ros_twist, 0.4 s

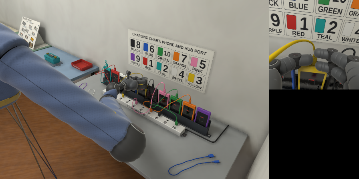R 830 -191 1028, 97 11 -20, 12 -99 6, 2, tips 0 -14 159, 15 9 161, -15 14 161. Base. Camera 39 -950 1661, 58 61 -54, 73 -69 1

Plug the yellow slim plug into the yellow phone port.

twist: {linear: {x: 0.002, y: 0.000, z: 0.019}, angular: {x: 0.01, y: 0.01, z: 0.02}}
gripper: {position: 0.000}
thumb: {thumb_x: 0.000, thumb_y: -0.042, thumb_z: 0.027}
index: {index_x: 0.000, index_y: 0.044, index_z: 0.022}
middle: {middle_x: 0.000, middle_y: 0.038, middle_z: 0.021}
cmd_vel: {linear: {x: 0.000, y: 0.000}, angular: {z: 0.000}}
